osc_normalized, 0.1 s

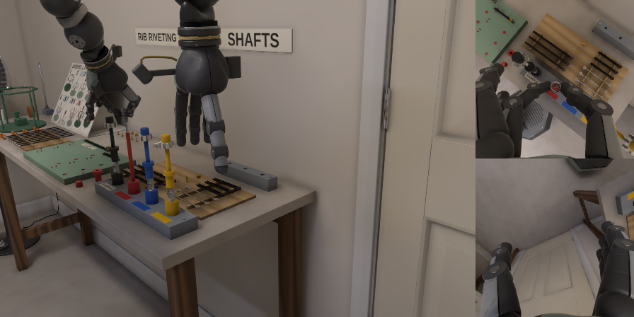R 483 -373 274, 0 0 -100, 0 100 0, 126, tips 0 -75 145, 23 74 147, 0 74 147, -23 74 147. L 401 96 247, 28 48 -83, 82 -56 -5, 10, tips 0 16 144, 23 -78 144, 0 -12 146, -23 -79 145. Base. Camera 325 -989 465, 30 90 -32, 94 -33 -4

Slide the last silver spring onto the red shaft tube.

[0.000, 0.000, 0.000, 0.000, 0.000, 0.000, -1.00, 0.000, 0.000, 0.000, 0.000, 0.000, 0.000, 0.000, 0.000, 0.000, 0.000, 0.000, 0.000, 0.002, 0.004, -0.013, 0.000, 0.000, 0.000, 1.00, 0.000, 0.000, 0.000, 0.000, 0.000, 0.000, 0.000, 0.000, 0.000, 0.000, 0.000, 0.000, 0.000, 0.000, 0.000]
